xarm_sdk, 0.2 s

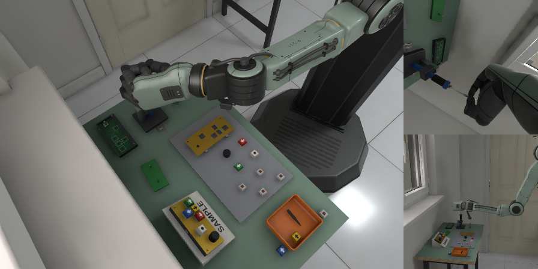R 564 -450 994, -35 -92 -20, 94 -34 -6, 0, tips 22 44 129, 25 63 131, 8 54 78, -13 51 69. Camera 859 -97 1492, -41 -25 -88, -50 87 -2
arm.set_servo_cartesian([564.5, -450.4, 993.8, -164.6, 77.7, 85.1])
arm.set_gripper_position(0)
arm.move_thumb(22.3, 44.4, 128.9)
arm.move_index(25.2, 63.2, 131.1)
arm.move_middle(8.3, 54.0, 77.5)
arm.move_ring(-13.5, 50.6, 69.1)

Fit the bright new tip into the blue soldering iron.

arm.set_servo_cartesian([561.8, -449.9, 992.3, -174.6, 77.8, 75.3])
arm.set_gripper_position(3)
arm.move_thumb(23.1, 48.8, 126.9)
arm.move_index(25.9, 59.1, 128.9)
arm.move_middle(8.3, 53.5, 78.1)
arm.move_ring(-13.4, 50.6, 69.0)
